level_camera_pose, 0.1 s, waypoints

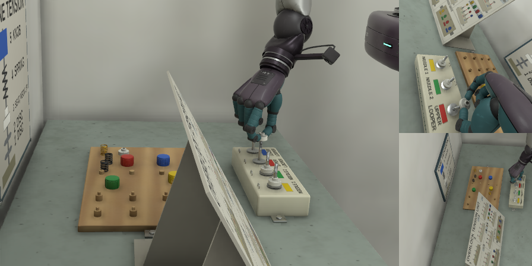R 134 351 1067, 0 100 0, -61 0 -79, 8, tips 18 31 107, 19 62 108, 7 45 63, -10 42 56, -22 42 51. Base. Camera 423, 2 30 95, 100 -5 0
R533588517500600500439500421008t500500500i500500500m500500500r500500500l500500500 B500500500

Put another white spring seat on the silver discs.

R533589517500600500439500421000t501507496i501491496m500499501r500500501l501499500
